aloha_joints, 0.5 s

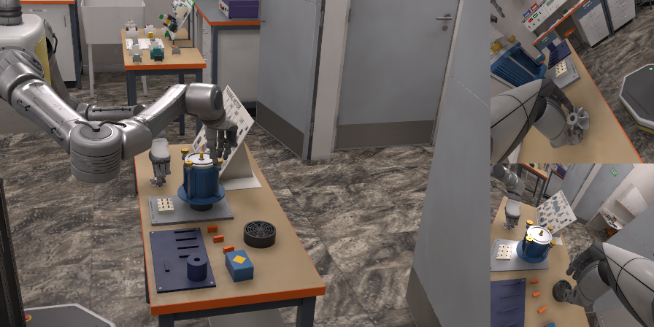R joints 45 71 -44 122 78 -58 6, 593 -246 308, 0 0 -100, 62 79 0, 28, tips 15 29 134, 26 73 135, 7 73 135, -11 43 71. L joints 4 33 -22 113 61 -77 -50, 450 211 18, 0 0 -100, -14 99 0, 26, tips 14 -21 134, 17 -80 136, 6 -47 80, -11 -43 71. Torso joints 854. Base. Camera 335 -1644 963, 21 88 -43, 98 -22 4
[0.067, 0.578, -0.392, 1.973, 1.061, -1.336, -0.881, 0.25, 0.014, -0.021, 0.134, 0.017, -0.080, 0.136, 0.006, -0.047, 0.080, -0.011, -0.043, 0.071, 0.790, 1.236, -0.763, 2.135, 1.359, -1.006, 0.112, 0.27, 0.015, 0.029, 0.134, 0.026, 0.073, 0.135, 0.007, 0.073, 0.135, -0.011, 0.043, 0.071, 0.854, 0.000, 0.000, 0.000]

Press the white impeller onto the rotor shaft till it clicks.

[0.067, 0.578, -0.392, 1.973, 1.060, -1.337, -0.881, 0.11, 0.015, -0.031, 0.133, 0.017, -0.067, 0.134, 0.006, -0.047, 0.077, -0.011, -0.043, 0.068, 0.789, 1.236, -0.763, 2.135, 1.359, -1.006, 0.113, 0.27, 0.015, 0.028, 0.135, 0.026, 0.073, 0.135, 0.007, 0.073, 0.136, -0.011, 0.044, 0.071, 0.854, 0.000, 0.000, 0.000]
